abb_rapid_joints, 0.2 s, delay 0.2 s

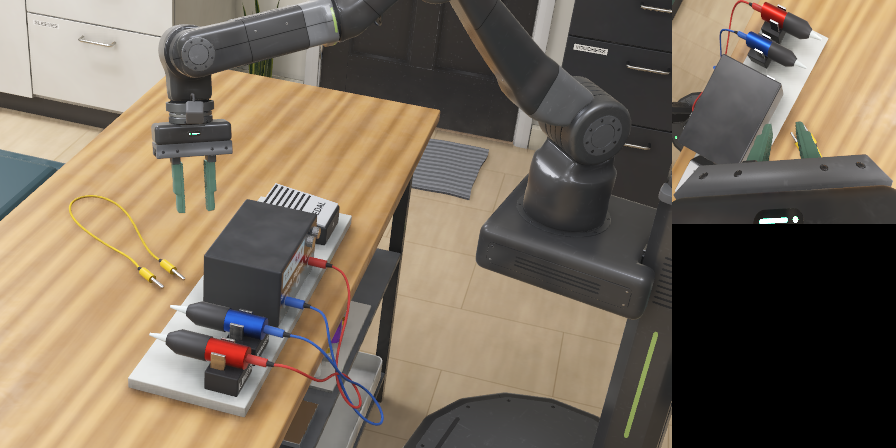R joints -49 55 46 20 78 -90, 486 519 161, -24 24 -94, 70 71 0, 32. Torso joints 466. Base. Camera -294 1635 962, 38 -77 -52, -87 -48 8
MoveAbsJ [-49.3,55.3,45.7,20.4,78.4,-90.0], vmax, fine, tool0;
g_MoveTo 32.5;
Set_torso [466.3];
Set_base [0.0,0.0,0.0];

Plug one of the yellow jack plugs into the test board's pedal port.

MoveAbsJ [-44.6,68.2,31.7,18.2,88.2,-116.1], vmax, fine, tool0;
Set_base [-0.1,0.0,0.0];
